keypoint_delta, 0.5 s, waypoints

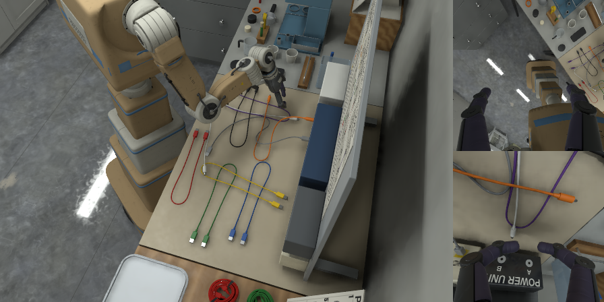R 190 1112 1000, 42 91 -3, 6 1 100, 27, tips 0 -22 129, 0 21 130. L -208 621 1439, 0 100 0, 57 0 -82, 126, tips 0 75 146, 0 -74 147. Base. Camera 1177, -2 82 57, 100 3 0

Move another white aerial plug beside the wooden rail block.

R552523463460512493478511481t500500500i500500500 L500500500501500499501500499 B500500500
